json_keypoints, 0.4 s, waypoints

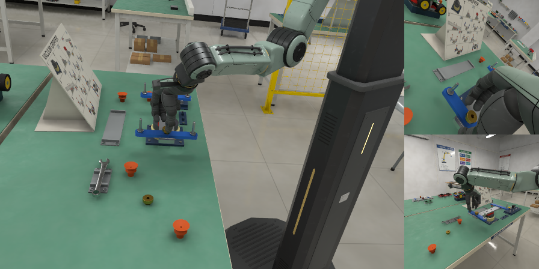R 147 525 953, 4 -2 -100, 99 -12 4, 42, tips 20 25 148, 31 87 150, 8 87 150, -13 48 79. Base. Camera -645 1004 1432, 69 -54 -48, -56 -82 11
{"arm": {"points": [142.9, 527.9, 1072.5, 116.6, 529.1, 951.4, 178.1, 521.4, 953.9], "thumb": [19.6, 25.5, 148.2], "index": [30.8, 86.7, 149.8], "middle": [8.1, 86.5, 149.7], "ring": [-13.3, 48.1, 79.5]}, "base": [0.0, 0.0, 0.000]}

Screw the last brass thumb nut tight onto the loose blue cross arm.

{"arm": {"points": [115.4, 557.6, 1060.9, 90.4, 548.1, 939.9, 149.0, 567.5, 942.0], "thumb": [19.8, 25.8, 148.2], "index": [30.6, 87.3, 149.9], "middle": [8.2, 87.1, 149.6], "ring": [-13.3, 48.1, 78.7]}}
